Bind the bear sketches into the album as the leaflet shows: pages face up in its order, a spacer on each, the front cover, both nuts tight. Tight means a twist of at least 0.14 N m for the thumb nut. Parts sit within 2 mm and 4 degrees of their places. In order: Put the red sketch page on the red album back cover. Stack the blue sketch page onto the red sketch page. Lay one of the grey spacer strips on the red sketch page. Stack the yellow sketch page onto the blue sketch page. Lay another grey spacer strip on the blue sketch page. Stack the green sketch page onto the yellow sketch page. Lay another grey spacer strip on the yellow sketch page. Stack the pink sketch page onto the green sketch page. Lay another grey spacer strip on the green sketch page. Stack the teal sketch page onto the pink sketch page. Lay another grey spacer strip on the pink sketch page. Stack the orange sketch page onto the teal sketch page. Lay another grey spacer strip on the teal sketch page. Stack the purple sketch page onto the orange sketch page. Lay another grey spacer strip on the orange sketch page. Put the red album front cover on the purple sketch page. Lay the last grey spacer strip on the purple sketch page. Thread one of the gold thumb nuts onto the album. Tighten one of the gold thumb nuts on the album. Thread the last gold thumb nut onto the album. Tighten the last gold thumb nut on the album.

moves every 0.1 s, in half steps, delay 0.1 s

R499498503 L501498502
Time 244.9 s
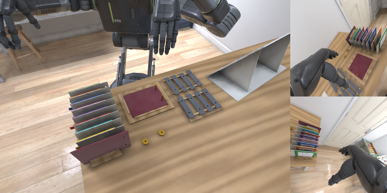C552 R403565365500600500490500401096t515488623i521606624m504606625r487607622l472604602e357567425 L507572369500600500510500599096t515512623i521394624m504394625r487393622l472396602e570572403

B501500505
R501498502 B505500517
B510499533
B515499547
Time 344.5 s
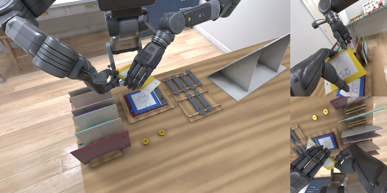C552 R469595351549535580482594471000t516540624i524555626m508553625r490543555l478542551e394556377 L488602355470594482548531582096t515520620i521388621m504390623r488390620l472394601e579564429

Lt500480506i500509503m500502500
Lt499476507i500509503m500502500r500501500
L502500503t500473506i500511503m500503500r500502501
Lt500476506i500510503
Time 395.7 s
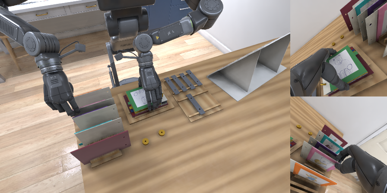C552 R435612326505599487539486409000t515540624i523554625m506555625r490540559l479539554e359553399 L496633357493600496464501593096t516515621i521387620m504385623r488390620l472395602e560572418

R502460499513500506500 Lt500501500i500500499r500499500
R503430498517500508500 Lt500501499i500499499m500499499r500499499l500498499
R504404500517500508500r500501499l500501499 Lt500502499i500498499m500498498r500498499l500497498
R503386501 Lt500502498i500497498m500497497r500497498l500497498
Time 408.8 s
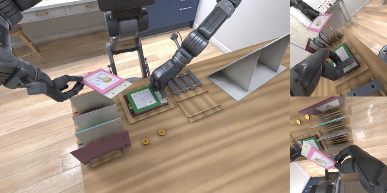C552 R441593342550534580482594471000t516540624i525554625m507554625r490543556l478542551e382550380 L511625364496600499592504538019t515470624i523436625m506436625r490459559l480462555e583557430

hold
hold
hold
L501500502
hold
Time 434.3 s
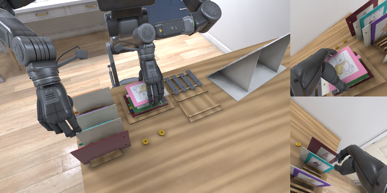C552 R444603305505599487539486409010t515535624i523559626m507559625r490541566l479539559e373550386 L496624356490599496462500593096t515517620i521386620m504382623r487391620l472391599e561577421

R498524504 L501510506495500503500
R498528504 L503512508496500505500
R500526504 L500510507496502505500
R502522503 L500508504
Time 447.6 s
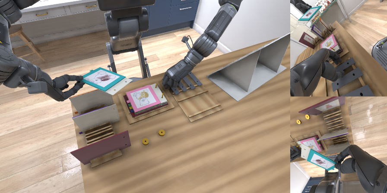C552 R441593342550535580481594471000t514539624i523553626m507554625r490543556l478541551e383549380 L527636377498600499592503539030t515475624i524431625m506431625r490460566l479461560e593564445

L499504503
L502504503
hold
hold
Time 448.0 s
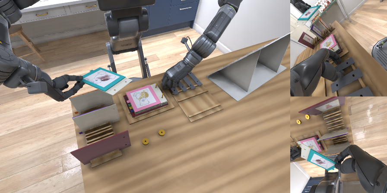C552 R441592342550535580481594471000t514539624i523553626m507554625r490543556l478541551e383549380 L527637377498600499592503539029t515475624i524431625m506431625r490460566l479461560e592564445

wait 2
Lt500495500i500505500m500504500
hold
Li500505500m500504500
Lt500496500i500504500m500504500
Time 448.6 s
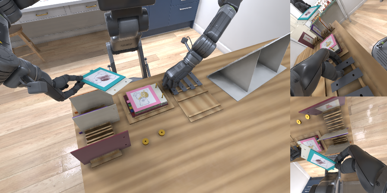C552 R441592342550535580481594471000t514539624i523553626m507554625r490543556l478541551e383549380 L527637377498600499592502539022t515472625i524435626m506435625r490460566l479461560e592564445

Lt500495499i500502500m500501500r500500499l500500499
Lt500490497i499503498m500503498r500500497l500500497
Lt501486496i499505498m500504498
L498498501500500500500t501488496r500500497l501500497
Li499507499m500506498r500500497
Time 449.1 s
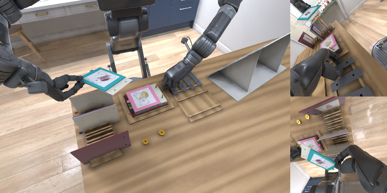C552 R441593342550535580481594471000t514539624i523553626m507554625r490543556l478541551e383549380 L527637377498600499592502539020t515470624i524435625m506435625r490460564l479461557e592564445

R499498503 Lt501489497i499507498r500500497l501499498
L501498502r500500497l500500498
hold
Lr500499497l500500498
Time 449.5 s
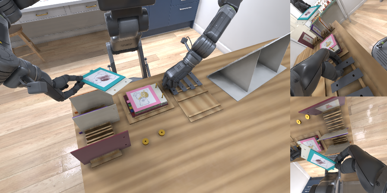C552 R441593342550535580481594471000t514539624i523553626m507554625r490543556l478541551e382549380 L526637377498600499592502539020t515470624i523436625m507435625r490460560l479461554e592564445

Lt501488497l501501500
Rt505526488i498487495m498488494
hold
hold
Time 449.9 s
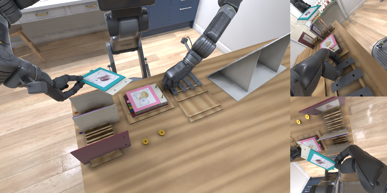C552 R441593342550535580481594471000t515539624i525553626m505554625r490543556l478541551e382549380 L527637377498600499592502539020t515470624i523436625m507435625r490459558l479462554e592564445

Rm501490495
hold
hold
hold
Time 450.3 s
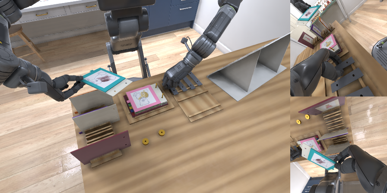C552 R441593342550535580481594471000t515539624i526553626m505554625r490543556l478541551e382549380 L527637377498600499592502539020t515470624i523436625m507435625r490459558l479462554e592564445

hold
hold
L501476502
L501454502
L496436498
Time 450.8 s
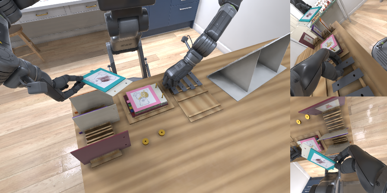C552 R441593342550535580481594471000t515539624i526553626m505554625r490543556l478541551e382549380 L527632377498600499592503539020t515470624i523436625m507435625r490459558l479462554e593562445

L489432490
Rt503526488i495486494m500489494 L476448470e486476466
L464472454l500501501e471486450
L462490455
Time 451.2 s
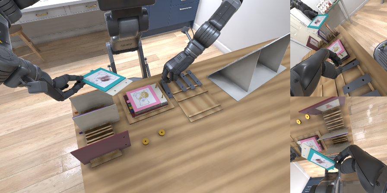C552 R441593342550535580481594471000t515539625i525552626m507554625r490543556l478541551e382549380 L522622371498600499592502539002t516459621i523442623m506441623r490459558l479462554e591558440

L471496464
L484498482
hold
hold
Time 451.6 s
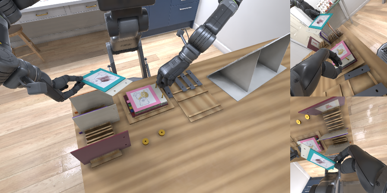C552 R441593342550535580482594471000t515539625i525552626m507554625r490543556l478541551e382549380 L518622366498600499592502539002t516458621i523442623m506441623r490459558l479463555e587558435

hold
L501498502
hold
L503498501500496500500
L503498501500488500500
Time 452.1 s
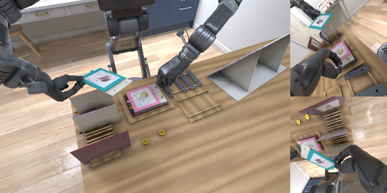C552 R441593342550535580481594471000t515539625i525552626m507554625r490543556l478541551e382549380 L518622366498600499591502540002t516458621i523442623m506441623r490459558l479463555e587558435

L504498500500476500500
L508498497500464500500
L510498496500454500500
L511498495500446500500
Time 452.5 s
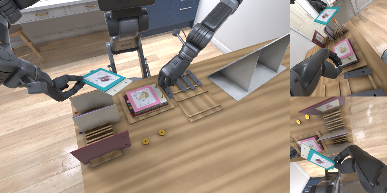C552 R441593342550535580482594471000t515539625i525552626m507554625r490543556l478541551e382549380 L519622365498600499579502562002t516458621i523442623m506441623r490459558l479463555e589556437

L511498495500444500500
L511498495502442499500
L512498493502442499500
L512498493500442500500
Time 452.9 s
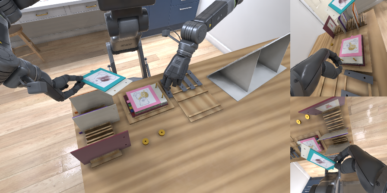C552 R441593342550535580481594471000t515539625i525552626m507554625r490543556l478541551e382549380 L522622363499600499547501588002t516458621i523442623m506441623r490459558l479463555e590556438

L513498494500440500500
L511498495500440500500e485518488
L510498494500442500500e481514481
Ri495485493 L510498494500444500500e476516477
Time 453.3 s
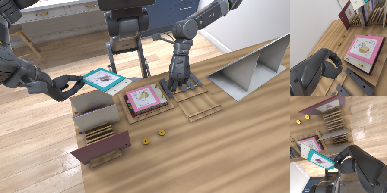C552 R441593342550535580481594471000t515539625i525552626m507554625r490543556l478541551e382549380 L524622362499600499505501600002t516458621i523442623m506441623r490459558l479463555e587560436

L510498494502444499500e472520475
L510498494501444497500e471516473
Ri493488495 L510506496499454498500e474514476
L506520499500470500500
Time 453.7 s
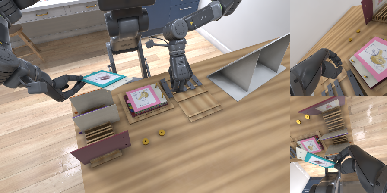C552 R441593342550535580482594471000t515538625i527550625m507554625r490543556l478541551e382549380 L526622360500600499467501594002t516458621i523442623m506441623r490459558l479463555e582564431

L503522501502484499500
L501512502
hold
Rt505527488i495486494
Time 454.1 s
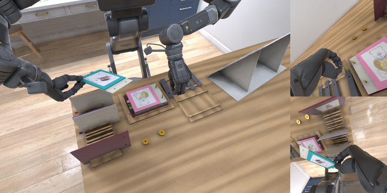C552 R441593342550535580482594471000t515539625i525551626m507554625r490543556l478541551e382549380 L527626360500600500460500592002t516458621i523442623m506441623r490459558l479463555e580566430

hold
Lt504499500i501495501m500499500
Lt525489497i502473503m501487505r500502504l500500501
Lt541474486i504445495m501456507r499499533l500501517
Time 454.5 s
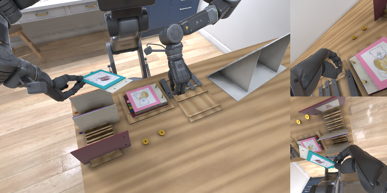C552 R441593342550535580482594471000t515539625i526551626m507554625r490543556l478541551e382549380 L527626360501600500461500592006t525456621i524432625m507437625r490460559l479463555e580566430

Lt540461471i503435481m499427492r495463560l493481544
Lt519454461i501448474m497433480r491406541l483438542
Lt500463466i500471479m497454473r494403505l480417509
Lt490478481i500487489l488442489
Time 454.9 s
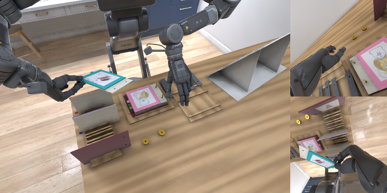C552 R441593342550535580482594471000t515539625i526551626m507554625r490543556l478541551e382549380 L526626360501600500461500592031t565405580i527362602m505355610r483377615l462404603e580566430

Lt492493495i499499500m499493493l498480489
Lt497506506i493523519m499520515r500506504
Lt495521512i490555530m499568521r502549518l503522511
Lt486534512i493578521m501598489r505589496l510557507
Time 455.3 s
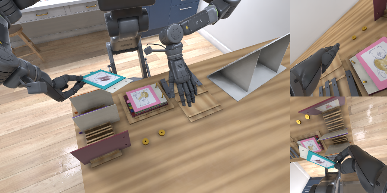C552 R441593342550535580482594471000t515539625i526551626m507554625r490543556l478541551e382549380 L527626360501600500461500592010t555406583i519384619m503379623r483379614l461390596e580566430

Lt474542502i498564507m502576457r506581461l516571478
Lt473536495m502535453r506543451l513549458
Lt481522494i500511498m501508476l509516465
Lt491511497i499502500m501502493
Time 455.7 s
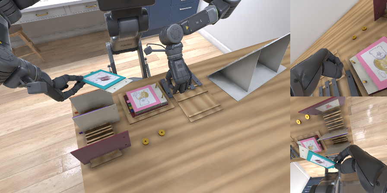C552 R441593342550535580482594471000t515539625i526551626m507554625r490543556l478541551e382549380 L527626360501600500461500592000t526451583i517446626m506456576r490460572l477461564e580566430

Rt505528487i494485493m499490495 Li500502499m500500498r500500494l500500496
L502508503t498502499i500504499
L502528503t498502499i500504499
L502542503
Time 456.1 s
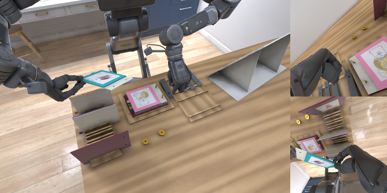C552 R441593342550535580482594471000t516538625i528550625m508554625r490543556l478541551e382549380 L527628360501600500461500592000t522455581i517451625m506456574r490460566l477461560e580567430

L500546504t499501499
L499538503498500501500
L499528506
L498516508
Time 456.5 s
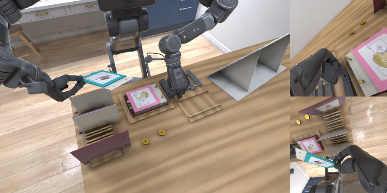C552 R441593342550535580482594471000t516538625i527550625m508554625r490543556l478541551e382549380 L526637360500600500461500592000t521456580i517452625m506456574r490460566l477461560e578572431

L497506511
L497500514
Rt506528487i492486493 L495498515e503496501
L495498515
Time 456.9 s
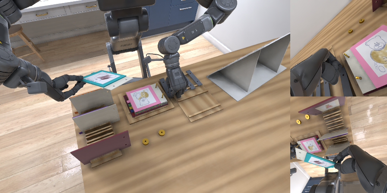C552 R441593342550535580482594471000t516538625i527550625m508554625r490543556l478541551e382549380 L526638363500600500461500592000t521456580i517452625m506456574r490460566l477461560e578572432

L495496515
L496498517
L495498515
L495498515
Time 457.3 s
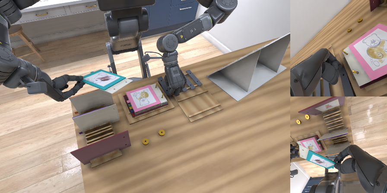C552 R441593342550535580482594471000t516539624i525552626m508554625r490543556l478541551e382549380 L524638365500600500461500592000t521456580i517452625m506456574r490460566l477461560e579573433

L495498515
L495498515
L495498515
L499494510
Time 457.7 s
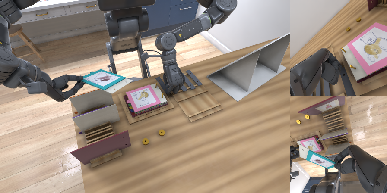C552 R441593342550535580482594471000t516539624i525552626m508554625r490543556l478541551e382549380 L523638368500600500461500592000t521456580i517452625m506456574r490460566l477461560e579573433

L503486501
L503472498
L501458506
L499450513e510474496
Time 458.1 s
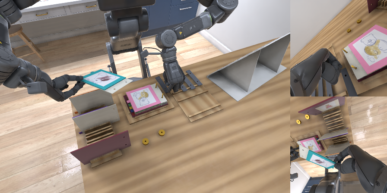C552 R441593342550535580482594471000t516539624i525552626m508554625r490543556l478541551e382549380 L523633368500600500461500592000t521456580i517452625m506456574r490460566l477461560e580571433

L498452515e510474496
L499464510
L501484506
hold
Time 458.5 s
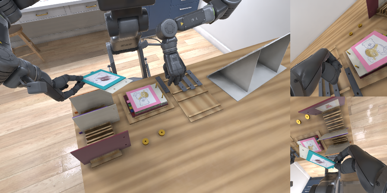C552 R441593342550535580482594471000t516539624i525552626m508554625r490543556l478541551e382549380 L523626370500600500461500592000t521456580i517452625m506456574r490460566l477461560e582568433

L501498502
hold
L502508499
L505526492
L506540487
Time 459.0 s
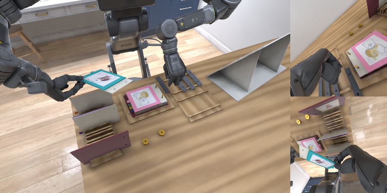C552 R441593342550535580482594471000t516539624i525552626m508554625r490543556l478541551e382549380 L523628369500600500460500592000t521456580i517452625m506456574r490460566l477461560e581569433

Ri495485493 L505544485
L505538490
L503530498
Ri492485493 L500518504
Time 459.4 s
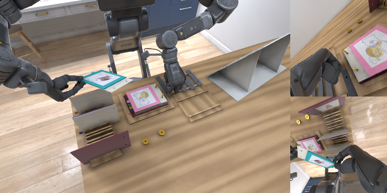C552 R441593342550535580481594471000t516539625i528550625m508554625r490543556l478541551e382549380 L524637367500600500461500592000t521456580i517452625m506456574r490460566l477461560e579573433

L498510508e499500498
L496504512
L495500515
L495498515
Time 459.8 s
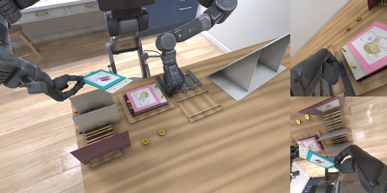C552 R441593342550535580482594471000t516539625i526551626m508554625r490543556l478541551e382549380 L523639369500600500461500592000t521456580i517452625m506456574r490460566l477461560e579573433

L495498515
L495498515
L498498515
L495498515
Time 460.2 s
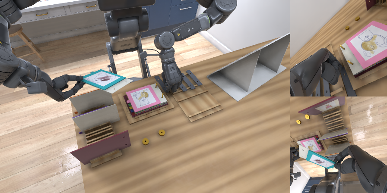C552 R441593342550535580482594471000t516539625i526551626m508554625r490543556l478541551e382549380 L522638371500600500461500592000t521456580i517452625m506456574r490460566l477461560e580574434

L495498515
L495498515
L497498514
L495498515
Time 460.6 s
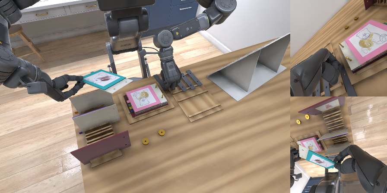C552 R441593342550535580482594471000t516539625i526551626m508554625r490543556l478541551e382549380 L521638374500600500461500592000t521456580i517452625m506456574r490460566l477461560e580575435

L495498515
L495498515
L495498515
L497494511
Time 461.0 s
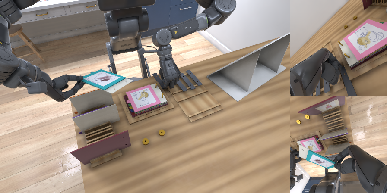C552 R441593342550535580482594471000t516539625i526551626m508554625r490543556l478541551e382549380 L520638377500600500461500592000t521456580i517452625m506456574r490460566l477461560e580575435

L502484503
L502468503
L499456513e508476495
L497448521500502500500
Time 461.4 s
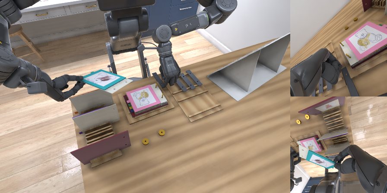C552 R441593342550535580482594471000t516539625i526551626m508554625r490543556l478541551e383549380 L519633378500600500461500592000t521456580i517452625m506456574r490460566l477461560e581573435

L497446525500506500500
L496456524500518500500
L494472520500536500500
L494488518500550500500
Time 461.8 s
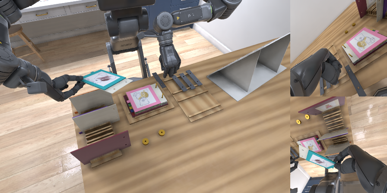C552 R441593342550535580482594471000t516539625i526551626m508554625r490543556l478541551e383549380 L518624382500600499474501597000t521456580i517452625m506456574r490460566l477461560e585568437

L493496516500558500500e536470532
Rt507528487i494485493 L493498516498562501500e535466533
L492498517499562503500
L492498517499562503500
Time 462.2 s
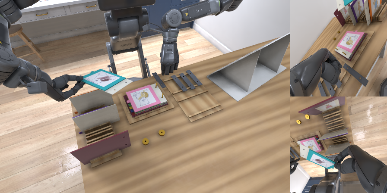C552 R441593342550535580482594471000t517539625i523553626m508553625r490543556l478541551e383549380 L517624386500600499518501598000t521456580i517452625m506456574r490460566l477461560e592561443

Ri497485493 L492498514498562501500
L492498514498562501500
Rt504528487m498492496 L493498516499562503500e510452501
Ri495483493 L493498516501562502500e506444491
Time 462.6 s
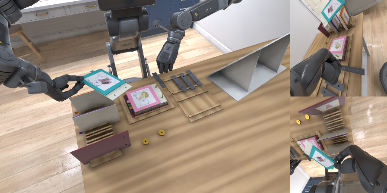C552 R441593342550535580481594471000t518539625i525553626m507552625r490543556l478541551e383549380 L515624389499600499560502580000t521456580i517452625m506456574r490460566l477461560e596554446

L493498516500562500500
L492496514498556501500
Ri491484492m498490494 L495496510498546501500
L495498508500534500500
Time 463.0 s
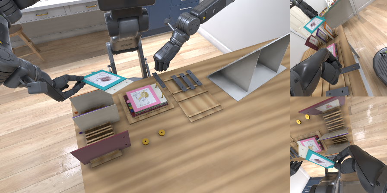C552 R441593342550535580482594471000t517538625i528550625m506554625r490543556l478541551e383549380 L513623391498600499586502551000t521456580i517452625m506456574r490460566l477461560e595544443

L497498507500524500500
L499498506500516500500
L500498504
Rt504529487m500489494
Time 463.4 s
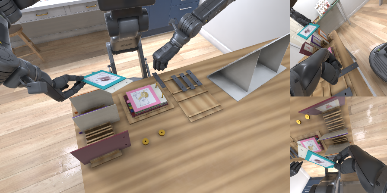C552 R441593342550535580481594471000t517538625i528550625m505554625r490543556l478541551e383549380 L513623391498600499592502539000t521456580i517452625m506456574r490460566l477461560e594544441

hold
hold
Lt500499502i500497501
Lt499502518i498483504
